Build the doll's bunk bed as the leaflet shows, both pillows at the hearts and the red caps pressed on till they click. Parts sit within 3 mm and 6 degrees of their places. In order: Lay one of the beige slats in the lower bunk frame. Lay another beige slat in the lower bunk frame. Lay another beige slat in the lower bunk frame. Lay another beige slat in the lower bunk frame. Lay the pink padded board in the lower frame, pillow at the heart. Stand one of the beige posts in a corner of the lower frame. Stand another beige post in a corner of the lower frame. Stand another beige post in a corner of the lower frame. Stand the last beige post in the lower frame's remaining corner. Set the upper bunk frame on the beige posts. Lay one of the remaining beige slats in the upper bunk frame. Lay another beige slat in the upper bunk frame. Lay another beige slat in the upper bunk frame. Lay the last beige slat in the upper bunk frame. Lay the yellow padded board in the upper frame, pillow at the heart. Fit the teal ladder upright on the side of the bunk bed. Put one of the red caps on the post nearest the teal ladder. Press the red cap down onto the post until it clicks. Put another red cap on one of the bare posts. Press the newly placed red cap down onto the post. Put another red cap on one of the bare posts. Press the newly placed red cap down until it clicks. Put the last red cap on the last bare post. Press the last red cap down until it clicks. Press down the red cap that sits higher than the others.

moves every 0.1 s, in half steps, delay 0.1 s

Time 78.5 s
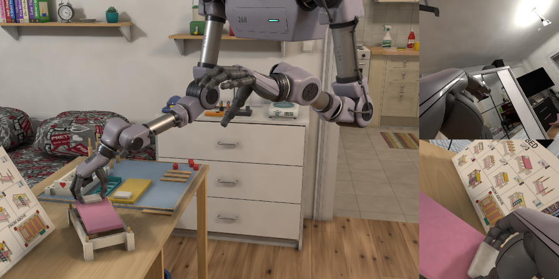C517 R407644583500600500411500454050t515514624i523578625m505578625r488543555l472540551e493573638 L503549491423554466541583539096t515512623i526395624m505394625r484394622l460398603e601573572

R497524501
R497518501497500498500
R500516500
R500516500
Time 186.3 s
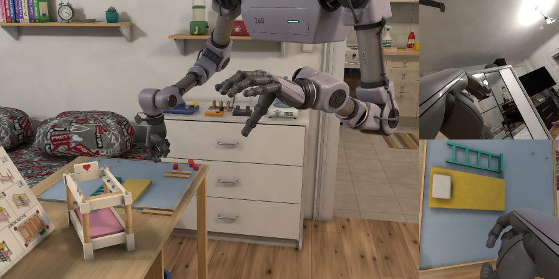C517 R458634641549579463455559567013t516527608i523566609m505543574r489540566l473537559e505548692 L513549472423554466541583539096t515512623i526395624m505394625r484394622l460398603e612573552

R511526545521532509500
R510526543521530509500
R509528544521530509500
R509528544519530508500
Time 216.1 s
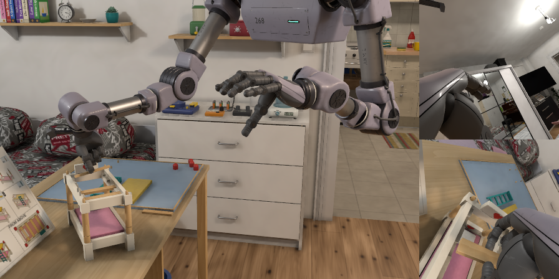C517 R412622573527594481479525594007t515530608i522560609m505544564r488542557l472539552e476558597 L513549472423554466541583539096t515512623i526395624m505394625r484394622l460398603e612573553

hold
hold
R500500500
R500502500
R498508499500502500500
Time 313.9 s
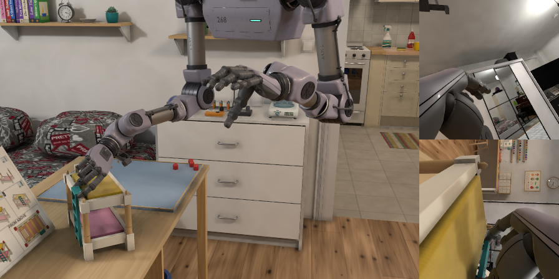C517 R408623548429561464537488408033t514514624i523579626m505545562r488543555l472540551e489575641 L505549489429554455534583545096t515512623i526395624m505394625r484394622l460398603e591573583

hold
Rt500499500
Ri500501500
Rt501495500i501504500m500500501r500500501
Rt502494500i501506500m500499505r500498505l500499504
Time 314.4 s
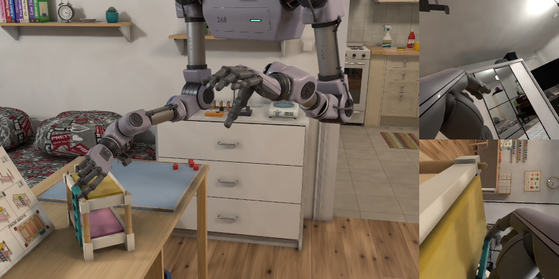C517 R408623548429561464537488408037t513512624i524581625m505545562r488543555l472540551e489575641 L505549489429554455534583545096t515512623i526395624m505394625r484394622l460398603e591573583

Rt502494500i500504500m500499506r500497506l501497505
Rt503495500i500501500m500500506r500498507l501498506
Rm500500506r500499506l500499505
Rm500499505r500500504l500500504
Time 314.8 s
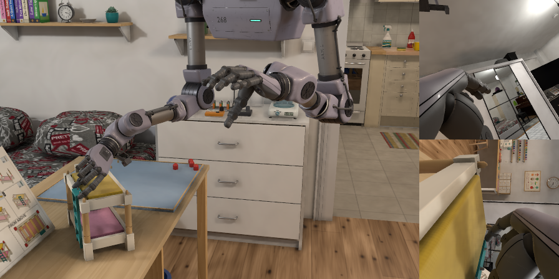C517 R408623548429561464537488408043t514507624i524585625m505545569r489540562l473538556e489575641 L505549488429554455534583545096t515512623i526395624m505394625r484394622l460398603e591573583

Rt503498501m500499504
Rt503499501r500500501
Rt504499501
R501494503t504499500m500500501
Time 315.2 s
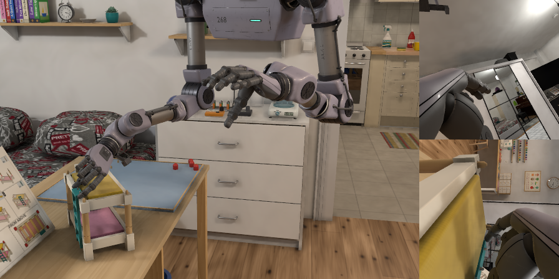C517 R408622548429561464537488408043t514507625i524585625m505544574r489540566l473538559e489575641 L505549488429554455534583545096t515512623i526395624m505394625r484394622l460398603e591573583

R501480503t504499500
R499468502
R498462499t499501500
R498470499t498502500
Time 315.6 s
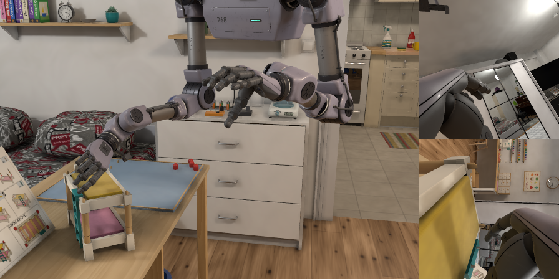C517 R408618548429561464537488408043t518506625i524585625m505543574r489540566l473538559e490575642 L505549489429554455534583545096t515512623i526395624m505394625r484394622l460398603e591573583

R500484500
Rt498501500
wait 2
Ri500501501
Rt500495500i501506501m500501511
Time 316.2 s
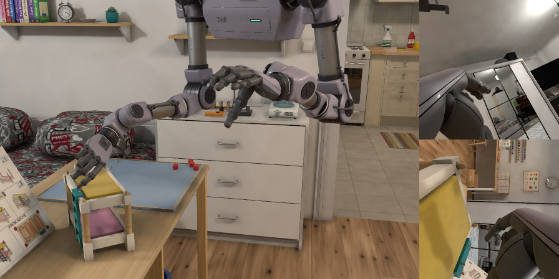C517 R408615548429561464536488408042t515507625i524585626m505543574r489540566l473538559e490575642 L505549489429554455534583545096t515512623i526395624m505394625r484394622l460398603e591573583

Rt500488500i501512501m500514535
Rt500483499i502517499m500537547
Rt500485498i501511499m500558538
Ri501508498m500544517
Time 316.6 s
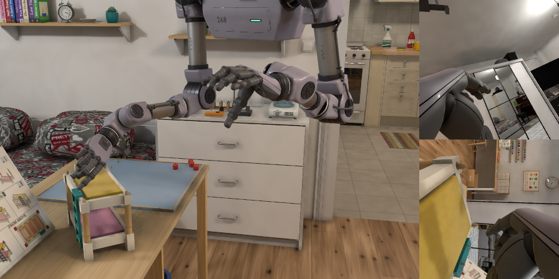C517 R408615548429561464536488408074t514493624i525600626m505565617r489540566l473538559e490575642 L505549489429554455534583545096t515512623i526395624m505394625r484394622l460398603e591573583

Rm500527502
Rm500512499
hold
R502500501t500505501i500499500m500498500
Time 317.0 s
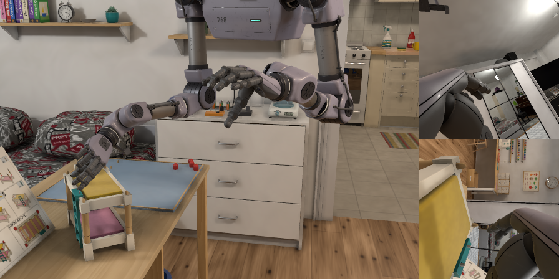C517 R408615548429561464537488408096t515488623i526605624m505605625r489540566l473538559e490575642 L505549489429554455534583545096t515512623i526395624m505394625r484394622l460398603e591573583

R508498520507496500500t500509501i500495501m500492500
R515494546514490500500t500511501i499492501m500489500
R524492576523484501500t500511500i499491500m500489500
R530490592529478500500t500511500i499490500m500489500
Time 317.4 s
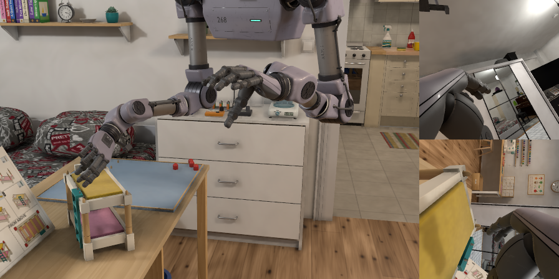C517 R410614554431563465541494409085t515498624i525599626m505596625r489540566l473538559e491575645 L505549488429554455534583545096t515512623i526395624m505394625r484394622l460398603e591573583

R534488600532476499500t500511500i499490500m500489500
R534488604532476499500t500511500i499490500m500489500
R534492607533476498500t500511500i499489500m500489500
R536492608533476498500t500512500i499489500m500489500
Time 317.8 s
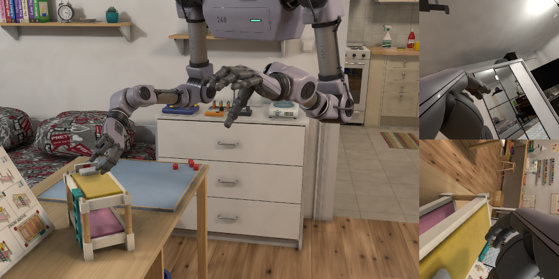C517 R418612578437571469557515419055t515513624i524584625m505581625r489540566l473538559e490572667 L505549489429554455534583545096t515512623i526395624m505394625r484394622l460398603e591573583

R536494608531476497500t500510500i499489500m500490500
R537496606528476497500t500502500i499490500m500495500
R537498606527474496500t500502500i500495500m500496500
R538500609526474493500t501500500i500499500m500499500
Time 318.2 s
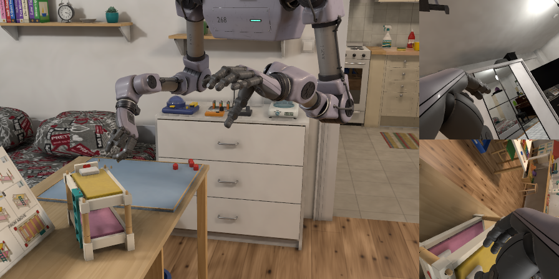C517 R425611597442577473568528433037t515520624i523573625m505572625r489540566l473538559e486566684 L505549489429554455534583545096t515512623i526395624m505394625r484394622l460398603e591573583

R536504608524474492500t501511498i500496499m500494498r500501499l500500499
R534508604522474493500t500501500i500498500m500499500r500501500l500500501
R535516603520474492500t500502500i500498500m500498500l500500501
R534522600519476489500t500497501i500501500m500502501r500500501l500500501
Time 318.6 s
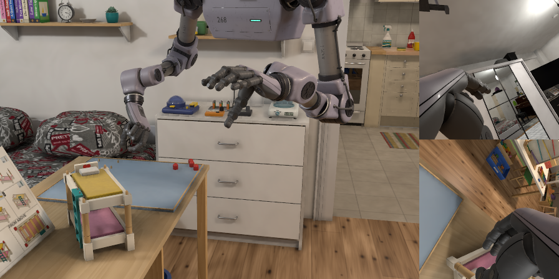C517 R433613622451584477582535454030t515524624i523570625m505569625r489541565l473538560e469541712 L505549489429554455534583545096t515512623i526395624m505394625r484394622l460398603e591573583

R532528596518478488500
R531532598517476489500t500499500
R530538592515478488500m500501500
R531542590513478487500
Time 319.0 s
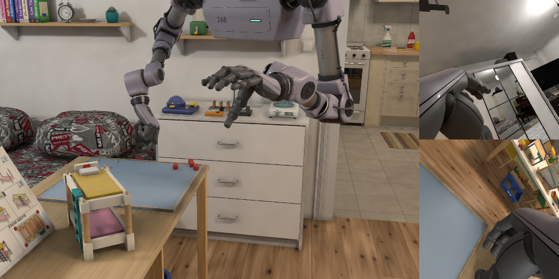C517 R439619640459589479589534470032t515523624i523571625m505570625r489540566l473538560e458525718 L505549489429554455534583545096t515512623i526395624m505394625r484394622l460398603e591573583

R531544588512478486500
R528544591512478486500
R528546588513480487500
R528546588513480487500
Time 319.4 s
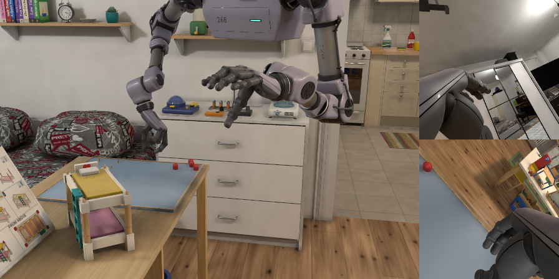C517 R446629661472594483596527489032t515523624i523571625m505570625r489540566l473538560e455518721 L505549489429554455534583545096t515512623i526395624m505394625r484394622l460398603e591573583

R530544585513480487500
R527544585514478486500
R527544585514478486500
R527544585512480486500
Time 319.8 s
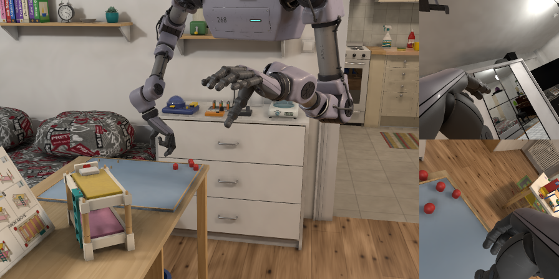C517 R451638677482598487598519504032t515523624i523571625m505570625r489540566l473538560e461521721 L505549489429554455534583545096t515512623i526395624m505394625r484394622l460398603e591573583

R529546587513480487500
R527546585513478487500
R528544581513478487500
R527544583512480489500
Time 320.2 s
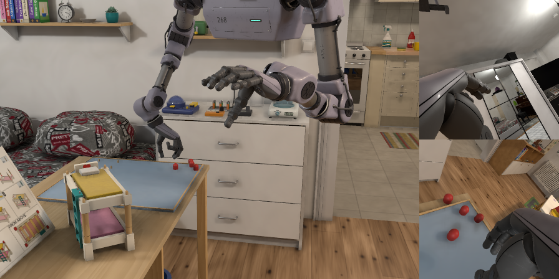C517 R458648697494600494597507522032t515523624i523571625m505570625r489540566l473538560e472531719 L505549489429554455534583545096t515512623i526395624m505394625r484394622l460398603e591573583

R523536570511484491500
R518528555510486492500
R509516530
R504508512
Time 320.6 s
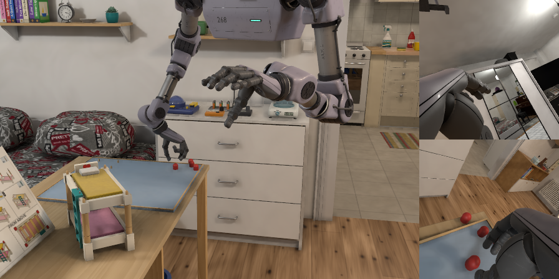C517 R462654709500600499595500532032t515523624i523571625m505570625r489540566l473538560e477537716 L505549489429554455534583545096t515512623i526395624m505394625r484394622l460398603e591573583

hold
hold
hold
hold
R497518501
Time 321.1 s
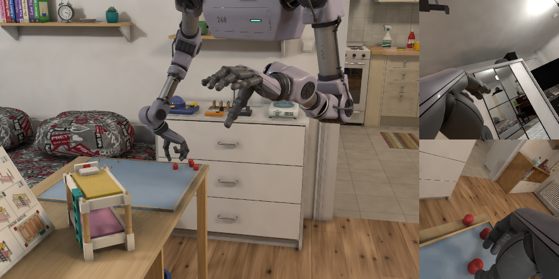C517 R462654709500600500595500532032t515523624i523571625m505570625r489540566l473538560e478538716 L505549489429554455534583545096t515512623i526395624m505394625r484394622l460398603e591573583

R497534501
R499538497
R501528498501498498500
R500516500
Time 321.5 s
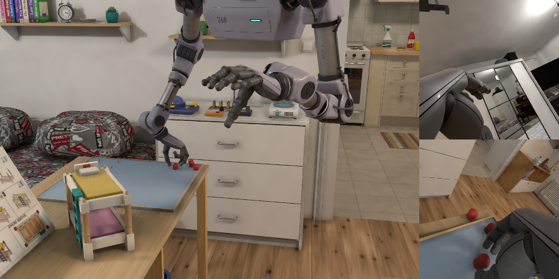C517 R462660709500600500595500532032t515523624i523571625m505570625r489540566l473538560e479543712 L505549489429554455534583545096t515512623i526395624m505394625r484394622l460398603e591573583

R500506500500500500500
hold
hold
Rt500501500m500499500
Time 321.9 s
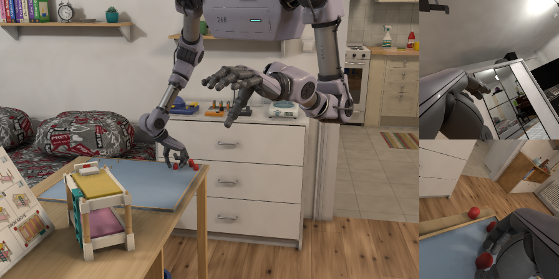C517 R462662709500600500595500532032t515523624i523571625m505570625r489540566l473538560e480545710 L505549489429554455534583545096t515512623i526395624m505394625r484394622l460398603e591573583

Rt500504500i500496500m500495500
hold
Rt500504500m500495500
Rt500504500i500496500m500495500
Rm500495500
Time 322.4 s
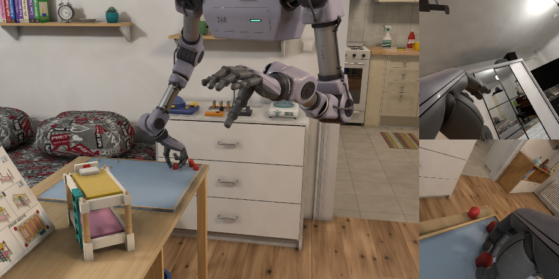C517 R462662709500600500595500532024t515527624i522567625m505565625r489540566l473538560e480545710 L505549489429554455534583545096t515512623i526395624m505394625r484394622l460398603e591573583

Rt500503500i500496500m500495500
Rt500504500i500496500m500495500
Rt500499500i500496500m500500499
Rt500501500i500501500m500499499
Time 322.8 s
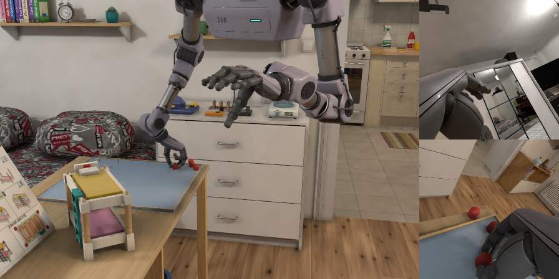C517 R462662709500600500595500532018t515529625i522563625m505561626r489540566l473538560e480545710 L505549489429554455534583545096t515512623i526395624m505394625r484394622l460398603e591573583

Rt500508498i500498499m500496498r500500499l500500499
Rt501515496i500496499m500493498r500500497l500500497
Rt501516495i500494498m500493497
Ri499493498m500492497r500500497
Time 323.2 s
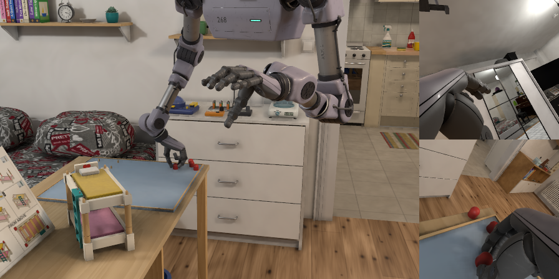C517 R462662709500600500595500532016t515531624i522563625m505560625r489540564l473538558e480545710 L505549489429554455534583545096t515512623i526395624m505394625r484394622l460398603e591573583

Ri499492498m500491497r500500497l500500498
Rl500500498
Rt501514496r500500497l500500498
R500498500r500501497l500500498
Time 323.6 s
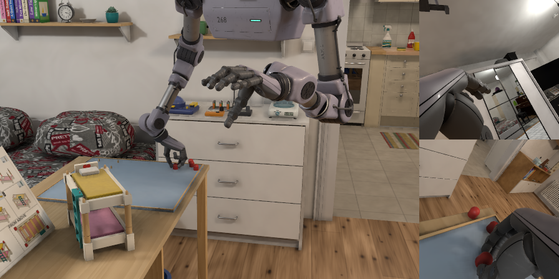C517 R462662709500600500595500532015t515531624i522562625m505560626r489540561l473538555e480545710 L505549489429554455534583545096t515512623i526395624m505394625r484394622l460398603e591573583

R500484500
R499470497r500501497l500501498
R493456481500504500500
R487452455500508500500
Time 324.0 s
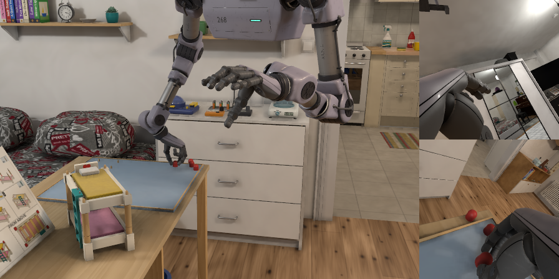C517 R462658709500600500595500532015t515531624i522562625m505560626r488542557l473538553e479542712 L505549489429554455534583545096t515512623i526395624m505394625r484394622l460398603e591573583

R480452429500512500500t501516495r500501499l500501498
R477452412500514500500i499492497
R474454406498516499500
R472454405498516499500t502516495m500491496l500501499
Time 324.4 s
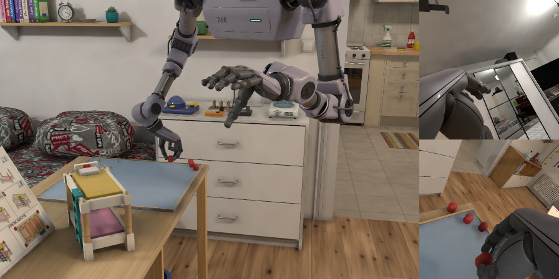C517 R458647694500600501597500524015t515531624i522562625m505560626r488543556l472539551e474537716 L505549489429554455534583545096t515512623i526395624m505394625r484394622l460398603e591573583

R472452402498518499500
R472452402498518499500
R472454405500516500500
R472454405500516500500
